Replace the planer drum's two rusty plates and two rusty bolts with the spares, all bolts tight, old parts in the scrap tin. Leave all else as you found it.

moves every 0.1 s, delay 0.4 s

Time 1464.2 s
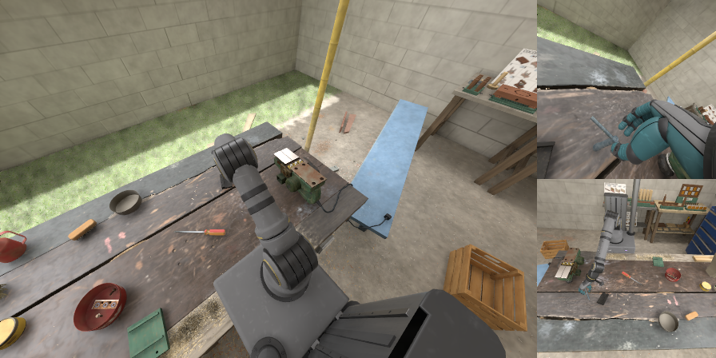C551 R464666411500600499543501591021t513522604i520557605m505556605e481575326 E462552

R501500500
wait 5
R502510501500498500500
R502521501500497500500
R502531501
R502535501
R501534501
R501531500
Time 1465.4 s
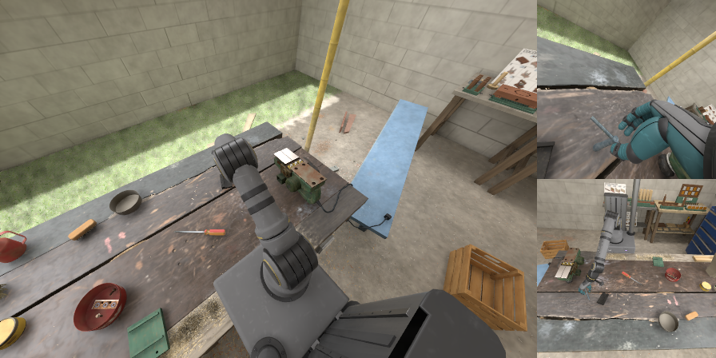C551 R464667411500600499542501591022t513522605i520557605m505557605e481576327 E462552

R500521500
R500512500
hold
Rt500504500i500498500m500498500
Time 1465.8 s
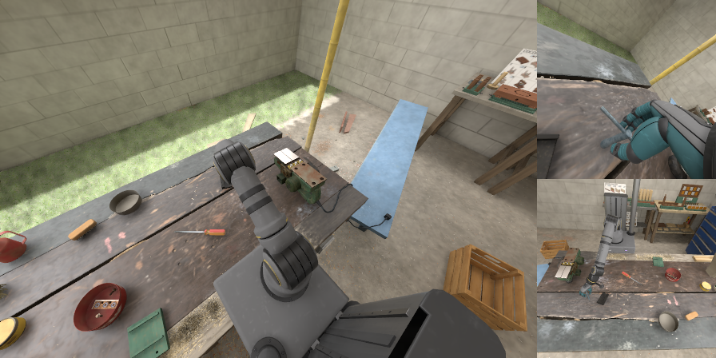C551 R465677412500600499540501592022t513522605i520557605m505557605e479581329 E462552

Rt500506500i500496500m500495500
R501500500i500496500
Rt500505500i500495500m500495500
Rt500505500i500495500m500495500
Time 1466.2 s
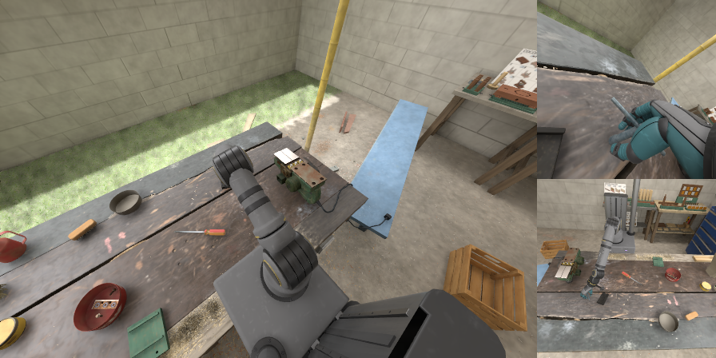C551 R465682412500600499540501592022t513522605i520557605m505557605e477585330 E462552

Rt500505500i500495500m500495500
Rt500505500i500495500m500495500
Rt500500499i500499500m500495500
Rt500502499i500499500m500499500
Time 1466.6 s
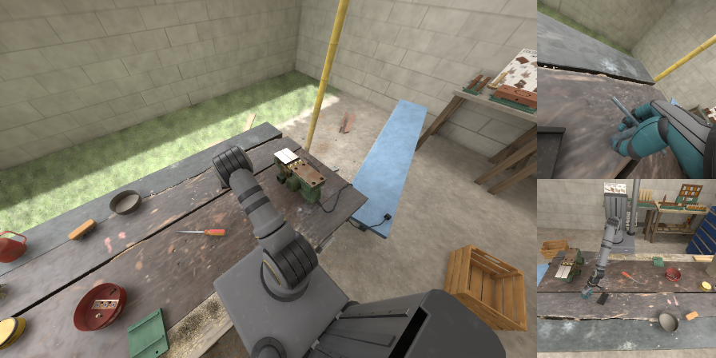C551 R465682411500600499540501592012t513528605i520552605m505552605e477585330 E462552

Rt500507498i499497499m500498499
Rt501512497i499495499m500497498
Rt501510497
Ri499495498
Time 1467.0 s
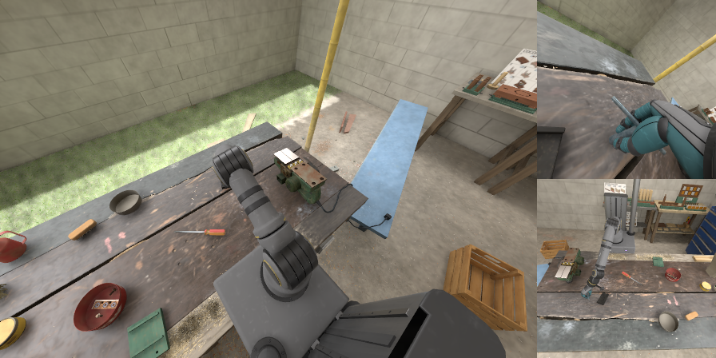C551 R465682412500600499540501592005t513530605i520549606m505547606e477585330 E462552

hold
hold
Rm499496497
R500498500
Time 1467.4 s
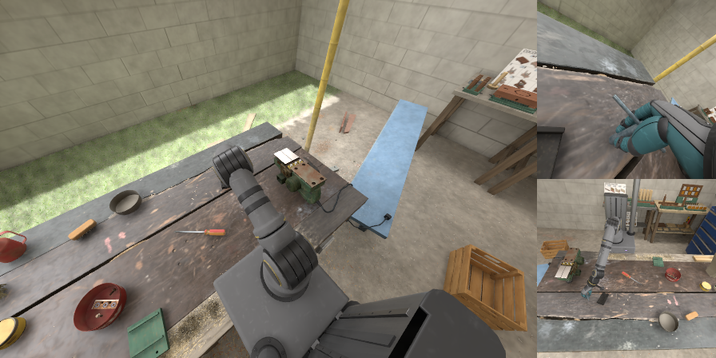C551 R465682412500600499540500592004t513532605i520549606m506548606e477585330 E462552

R501487500t501509497
R504474500i498494498m500498500
R511461499499503501500
R521452498498507501500
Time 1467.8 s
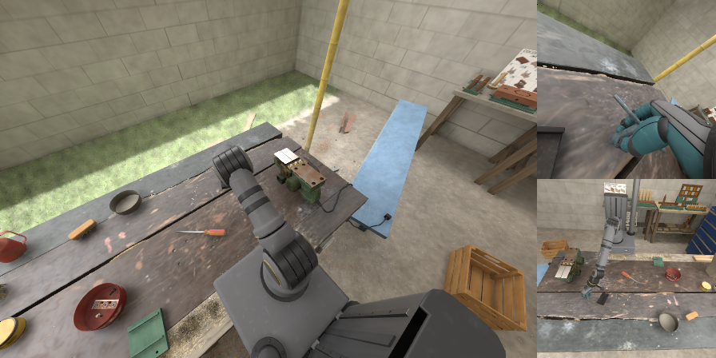C551 R465682412500600499540501592003t513532604i520549606m505547605e477585330 E462552

R534443496496512501500t501509497i499492497
R544435494495515501500t501510497m500498499
R550430493494517502500
R555429492494519503500
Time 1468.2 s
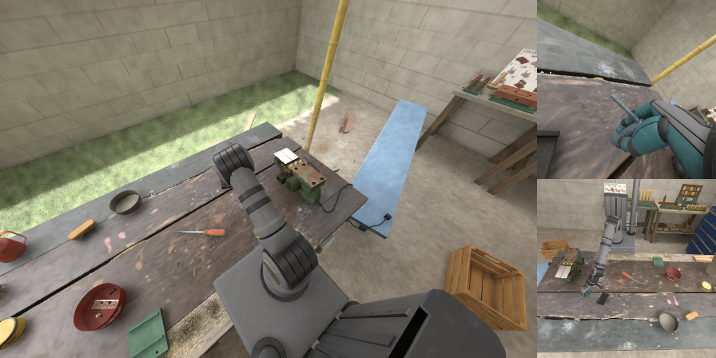C551 R466677411500600499540501591002t513533604i520549606m505545604e479581329 E462552

R562437491493522503500
R570448490492525504500
R578465488492528505500
R585478487492531506500e534491500
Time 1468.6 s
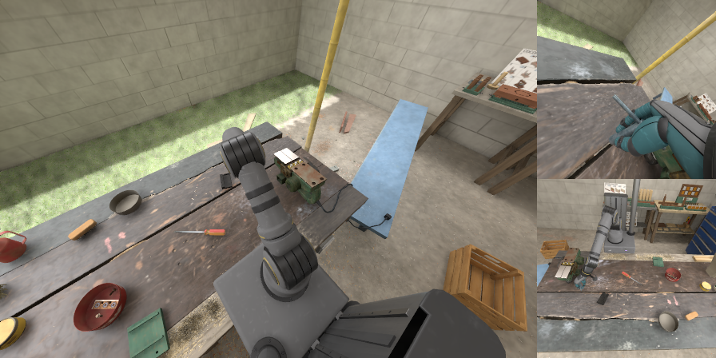C551 R477659410498600496552505585001t512533604i521549605m505545604e487569325 E462552

R590488486492533507500e533497504
R592493486492534508500e533501508
R589495486493533508500e531504510
R583497487495531508500
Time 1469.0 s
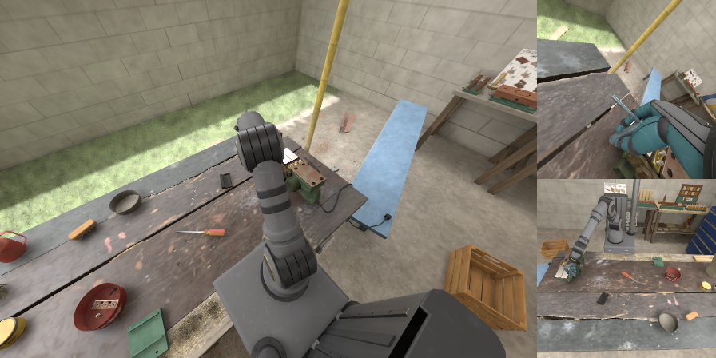C551 R496642407492599490571513570001t512533604i521549605m505545604e497561321 E462552

R567502489496525506500
R549506492497519505500
R529507495
hold
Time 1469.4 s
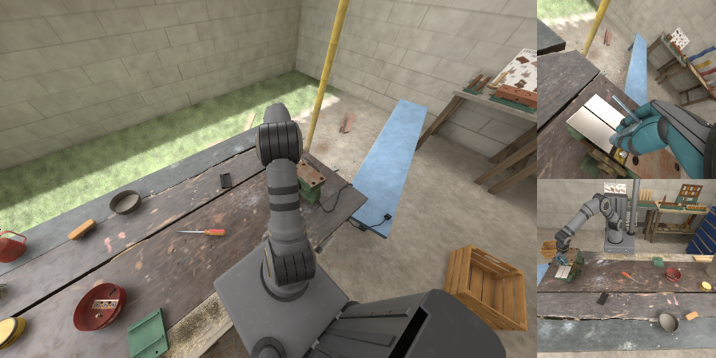C551 R523638403480597487588524540001t512533604i521549605m505545604e506560323 E462552

R506502499500502500500t502510497i497491497
hold
hold
hold
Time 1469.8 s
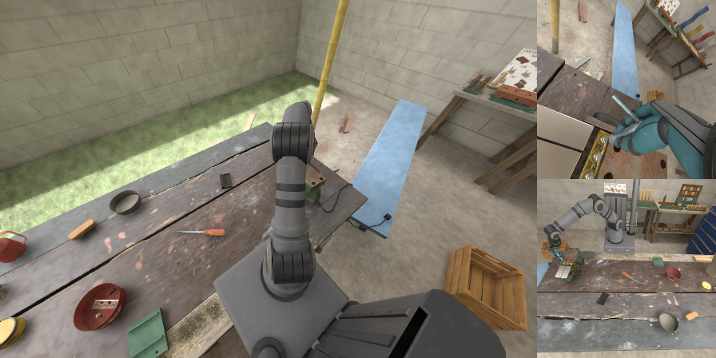C551 R540640401471595488594530518001t512533604i521549605m505545604e513562326 E462552

hold
hold
R499499500
hold
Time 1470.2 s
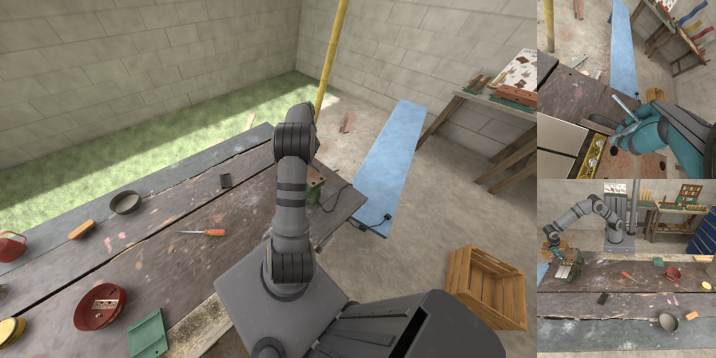C551 R542640401471595489594530516001t513533604i520549606m505545604e513563326 E462552

hold
R499500500
R499500500
hold
Rm500499499
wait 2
R496502502502501499500
R492506503503501498500
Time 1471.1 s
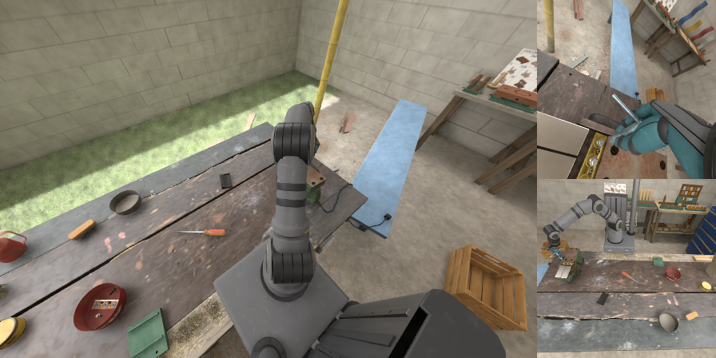C551 R541640401471595489594530516001t513533605i520550606m505545604e513563326 E462552

R491509504503501497500
R492511503
R496510502
R498508501
